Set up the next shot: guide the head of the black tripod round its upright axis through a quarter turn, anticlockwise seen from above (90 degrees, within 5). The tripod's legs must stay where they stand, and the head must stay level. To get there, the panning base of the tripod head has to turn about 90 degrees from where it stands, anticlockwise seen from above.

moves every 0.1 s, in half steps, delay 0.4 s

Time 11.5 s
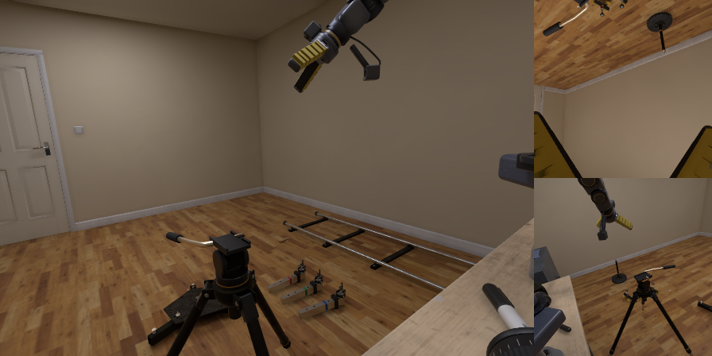C511 R514483378427569502484486402088e586417367

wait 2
R499504506502498498500
R500510516507496495500
R498516526513494494500
R498520532517492490500
R499526540522488487500
R499532548526484483500
R499536554529480478500
R498542556532476474500
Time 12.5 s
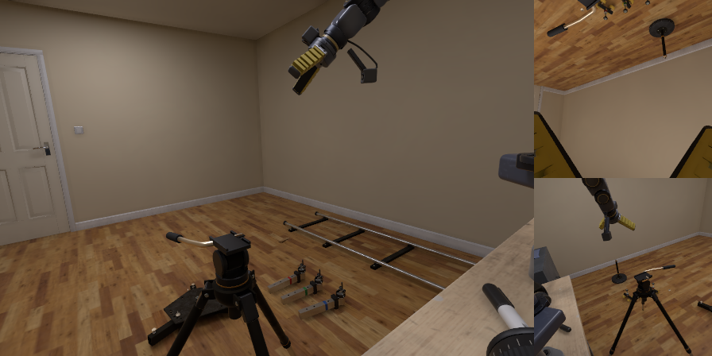C511 R514486382430571504487493401088e582418368

R498548556532472472500
R496552560535468468500
R496556556535462464500e439536516
R495560552533458462500e439542516
R492566545534454460500e434550511
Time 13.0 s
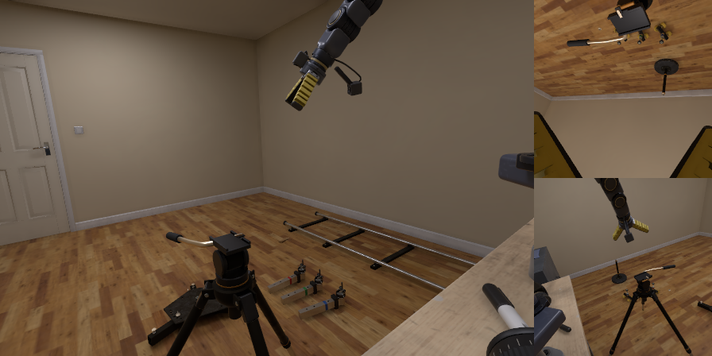C511 R513496396444582513508521403088e570422371

R486566541532452458500e432556507
R486572530530448456500
R479572521528444457500
R474574513524444459500
R470576500522444461500
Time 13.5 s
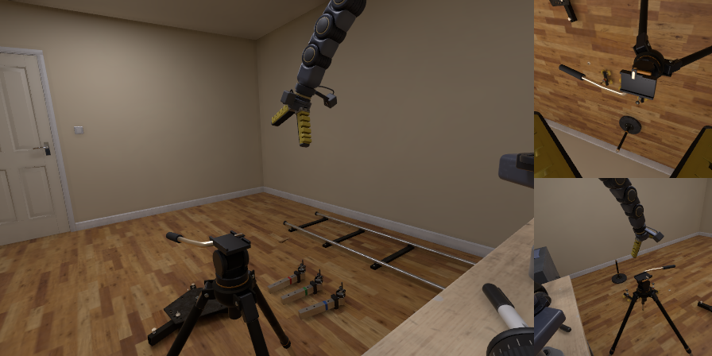C511 R511513410469592525554539425088e552435375

R465576489519444464500
R465574479517444466500
R462570469514446470500
R461568458513448476500
R464560453511452479500
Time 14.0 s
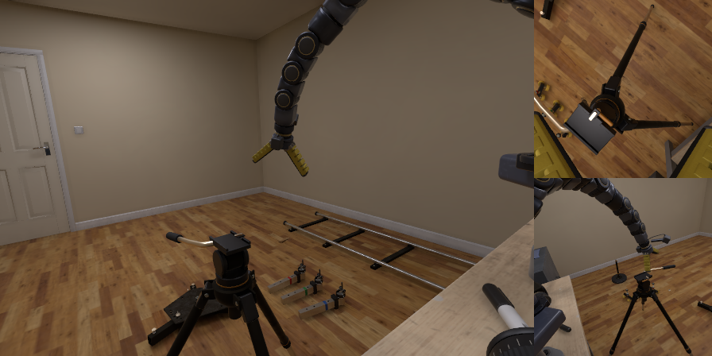C511 R504533414490593537595520474088e537457373

R461552446508456483500
R465548445506460487500
R469538445505464491500
R473532448503470492500
R476524454503474494500
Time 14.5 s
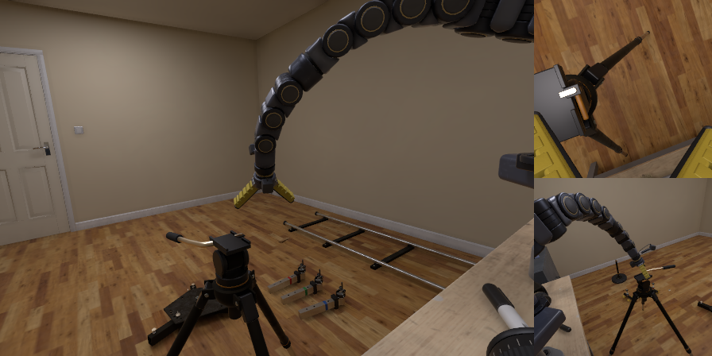C511 R494552403493589544597495524088e530476367

R481516461503480496500e500522484
R486512468500486498500e502518488
R491508481500490500500e501512494
R493504489
hold
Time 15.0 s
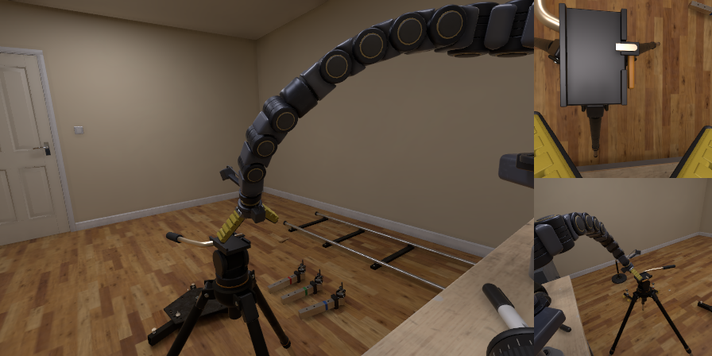C511 R486561389487588545585486551088e528485360

hold
R492506511500500500491
R485516520
R482526526498502502500
R484530528
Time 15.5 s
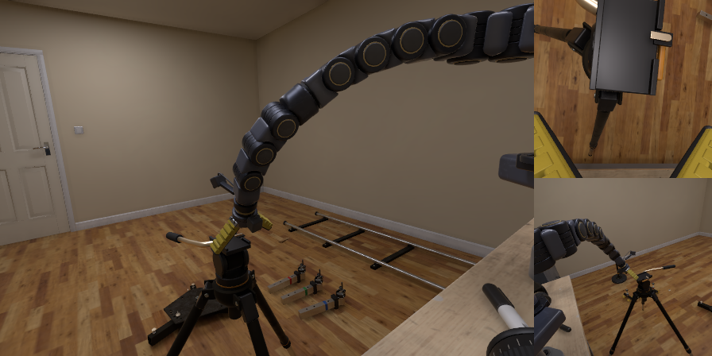C511 R484562386485588545582485556088e528486360

R489524523
R494518513
hold
hold
hold
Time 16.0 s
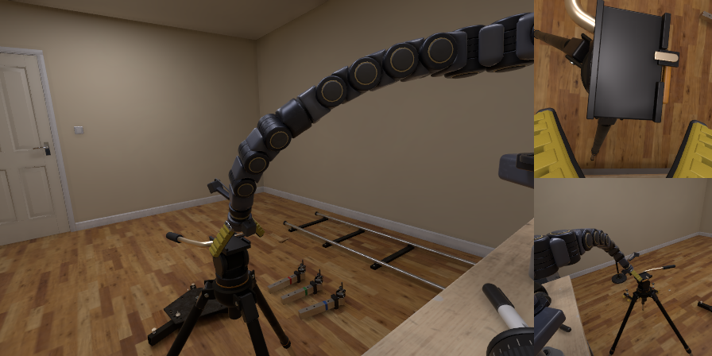C511 R480567391485588544582486555080e526494364

R500500500500500500469
hold
hold
hold
R498502500
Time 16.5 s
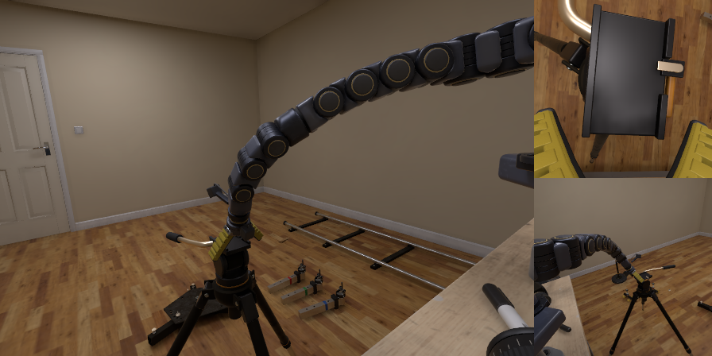C511 R480569393485588544582486555079e526497365

hold
hold
R500502500500496502500
R502502502500490502500
R504502503498482502500
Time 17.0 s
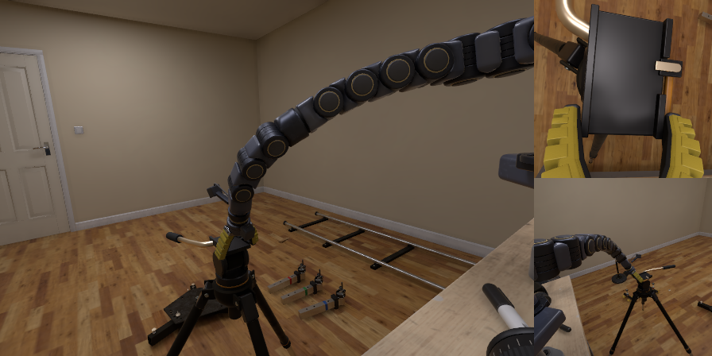C511 R480569393486588545582486555060e526497365

R505502505498476500500
R507502507498470500500
R509502509498466502500
R509500509498464502500
R509502511498464500500
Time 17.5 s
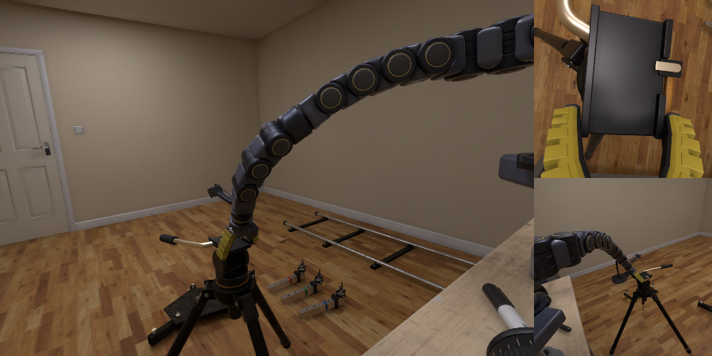C511 R481569394480588543575485564060e527494367

R508502513500466500500
R506502513498466500500
R506502513498466500500
R506502515498466502500
R504502517500466502500
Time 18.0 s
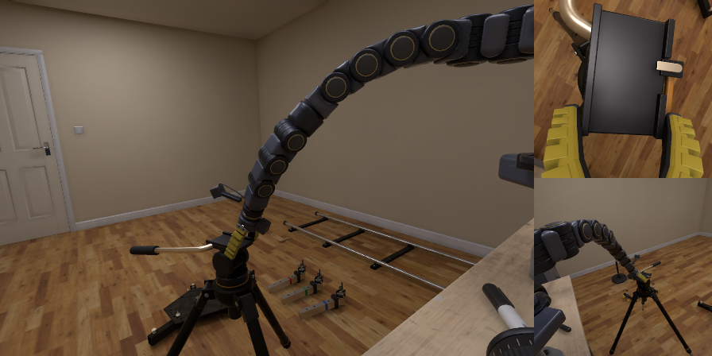C511 R483569396467588534550485586060e531489371

R504502519500466500500
R504502519498466500500
R502502516498466500500
R500502516498466500500e542536546
R498502516498466502500e533536541
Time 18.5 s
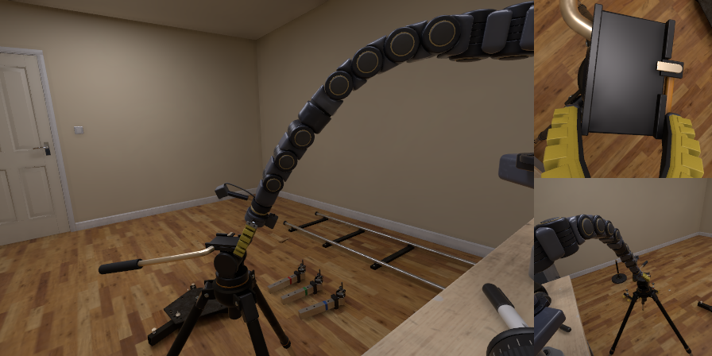C511 R484569399458588521518485597060e536489379

R496502516498466502500e527536536
R496502516498468500500e520534531
R494502517498468500500e512534528
R494502517498466500500e507534525
R492502517498466502500e499534520
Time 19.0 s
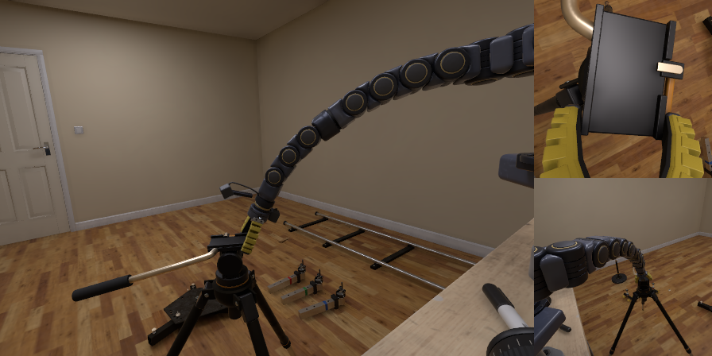C511 R484569403453588506484486598060e547497390

R492502515498468502500e494530517
R492502515498472500500e486524512
R490502513500476500500e481516509
R492502511500484500500e483510506
R493502507498492500500e487508504
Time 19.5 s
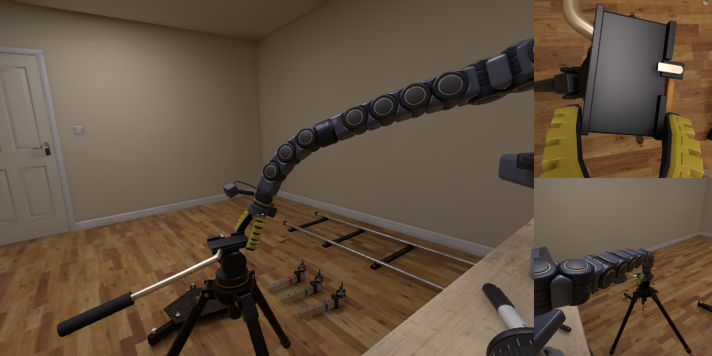C511 R484569406454588489453486587060e548505396

R495502505498498500500
hold
hold
R500500500500500500500
hold
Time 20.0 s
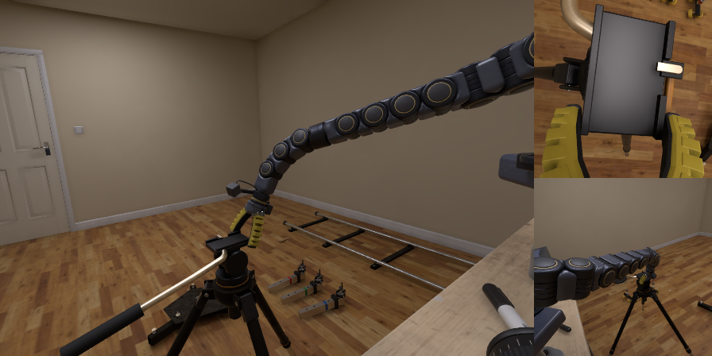C511 R483569408456588482440486578060e546507398

hold
hold
R500500500500500500500
hold
hold
